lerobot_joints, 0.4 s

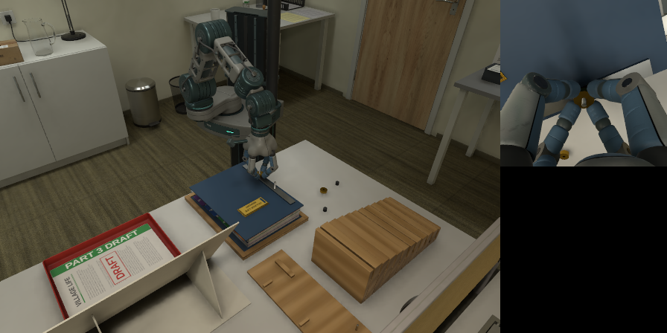R joints 5 -72 25 101 0 54 -111, 384 352 839, 0 0 -100, -100 5 0, 19, tips 0 -19 157, 19 0 157, 0 19 157, -18 0 156. Torso joints 508. Base. Camera 1258 833 1597, -69 -41 -59, -51 86 -1
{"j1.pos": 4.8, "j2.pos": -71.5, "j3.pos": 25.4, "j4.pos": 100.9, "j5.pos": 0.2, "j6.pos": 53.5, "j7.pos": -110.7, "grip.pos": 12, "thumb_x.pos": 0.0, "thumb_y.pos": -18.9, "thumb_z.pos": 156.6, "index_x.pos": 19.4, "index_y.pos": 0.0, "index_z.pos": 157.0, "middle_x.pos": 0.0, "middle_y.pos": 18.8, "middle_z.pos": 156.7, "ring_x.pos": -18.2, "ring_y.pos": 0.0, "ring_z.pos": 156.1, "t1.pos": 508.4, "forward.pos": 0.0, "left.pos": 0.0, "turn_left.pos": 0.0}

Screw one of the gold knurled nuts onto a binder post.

{"j1.pos": 3.9, "j2.pos": -70.9, "j3.pos": 25.0, "j4.pos": 101.2, "j5.pos": 0.5, "j6.pos": 53.8, "j7.pos": -58.1, "grip.pos": 2, "thumb_x.pos": 0.0, "thumb_y.pos": -5.9, "thumb_z.pos": 149.3, "index_x.pos": -3.2, "index_y.pos": 0.0, "index_z.pos": 144.5, "middle_x.pos": 0.0, "middle_y.pos": -1.2, "middle_z.pos": 145.7, "ring_x.pos": 0.8, "ring_y.pos": 0.0, "ring_z.pos": 146.1, "t1.pos": 508.6, "forward.pos": 0.0, "left.pos": 0.0, "turn_left.pos": 0.0}
